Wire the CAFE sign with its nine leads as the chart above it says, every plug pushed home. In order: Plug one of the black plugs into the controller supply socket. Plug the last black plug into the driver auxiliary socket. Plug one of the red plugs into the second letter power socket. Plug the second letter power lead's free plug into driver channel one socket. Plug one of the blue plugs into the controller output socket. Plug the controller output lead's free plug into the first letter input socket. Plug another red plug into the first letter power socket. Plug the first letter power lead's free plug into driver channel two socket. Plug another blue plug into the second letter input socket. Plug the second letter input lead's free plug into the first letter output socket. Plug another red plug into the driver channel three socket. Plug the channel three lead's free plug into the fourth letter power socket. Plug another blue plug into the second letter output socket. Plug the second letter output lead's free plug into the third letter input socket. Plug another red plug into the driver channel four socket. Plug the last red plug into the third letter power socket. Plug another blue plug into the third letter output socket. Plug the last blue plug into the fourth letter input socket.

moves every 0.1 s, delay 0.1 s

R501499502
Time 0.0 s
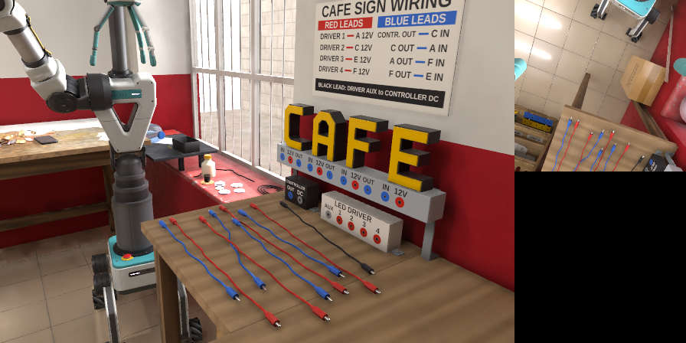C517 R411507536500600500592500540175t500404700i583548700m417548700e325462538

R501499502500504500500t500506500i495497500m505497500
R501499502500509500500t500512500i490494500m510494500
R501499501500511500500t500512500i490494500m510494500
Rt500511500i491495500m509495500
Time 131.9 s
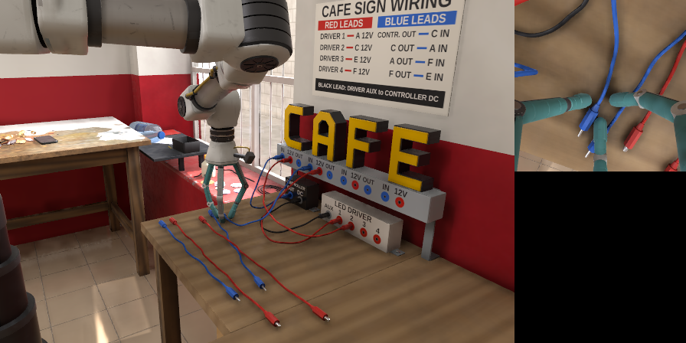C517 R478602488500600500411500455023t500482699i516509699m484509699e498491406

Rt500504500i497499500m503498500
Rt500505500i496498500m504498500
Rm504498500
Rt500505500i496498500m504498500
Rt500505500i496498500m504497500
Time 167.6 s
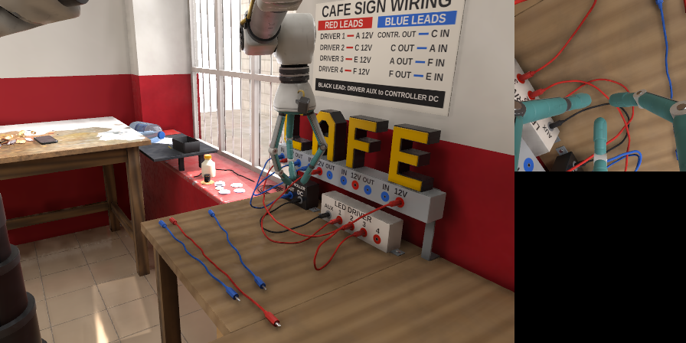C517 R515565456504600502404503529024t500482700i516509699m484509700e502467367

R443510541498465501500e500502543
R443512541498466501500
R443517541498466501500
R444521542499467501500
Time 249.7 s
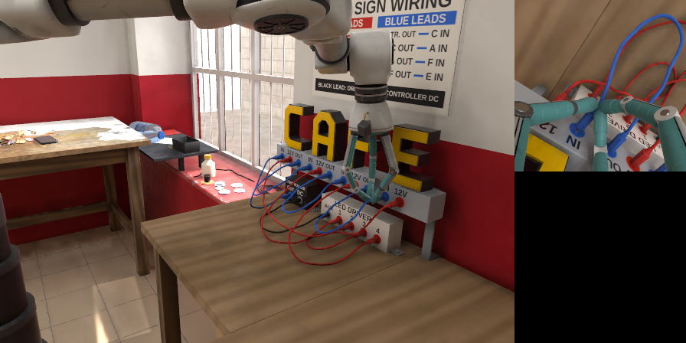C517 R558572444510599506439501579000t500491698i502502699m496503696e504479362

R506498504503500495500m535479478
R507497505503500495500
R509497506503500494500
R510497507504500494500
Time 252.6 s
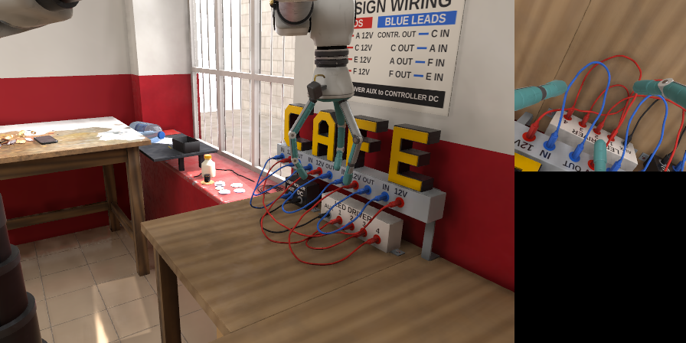C517 R533554436504600502451500587086t500450699i543525700m457525700e500469348

R436474493498512503500e493487485
R441476494498510503500e493486487
R448478494499508502500
R459483495499505502500
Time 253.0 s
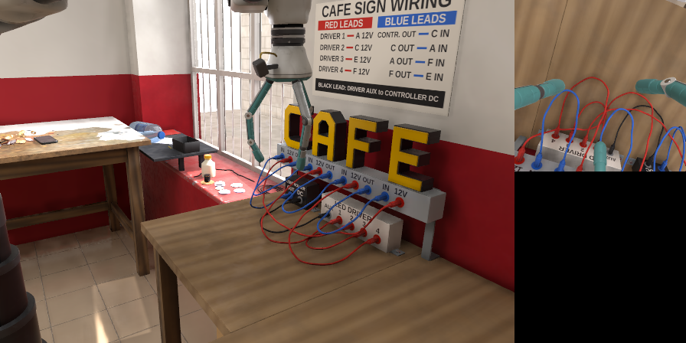C517 R510545433502600501465500594089t500449699i544526700m456525700e497464341

R469486496
R479490498
R487493499
hold
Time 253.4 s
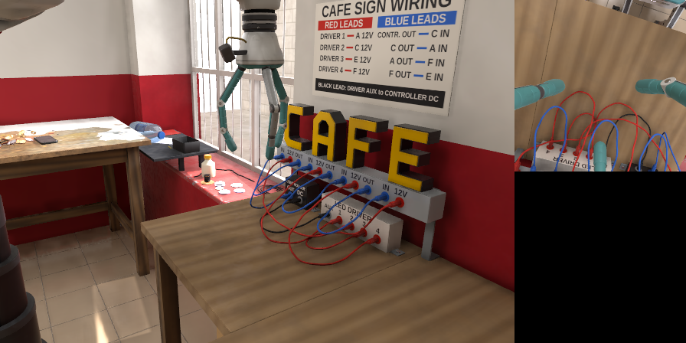C517 R500541431501600500468500595089t500449699i544526700m456525700e496462340

hold
R498498500
hold
hold
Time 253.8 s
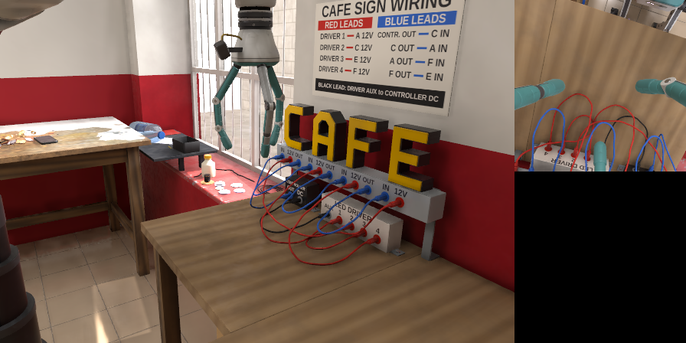C517 R499540431500600500468500595089t500449699i544526700m456525700e496462340

hold
hold
hold
hold
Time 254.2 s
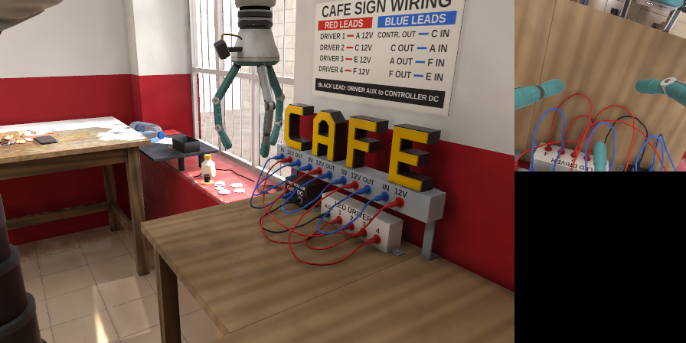C517 R499540431500600500468500595089t500449699i544526700m456525700e496462340

hold
hold
hold
hold
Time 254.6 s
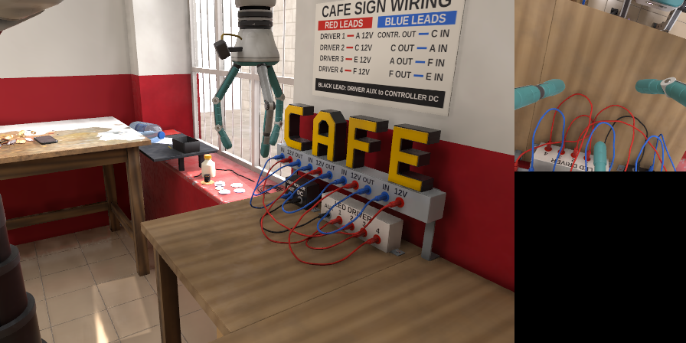C517 R499540431500600500468500595089t500449699i544526700m456525700e496462340

done
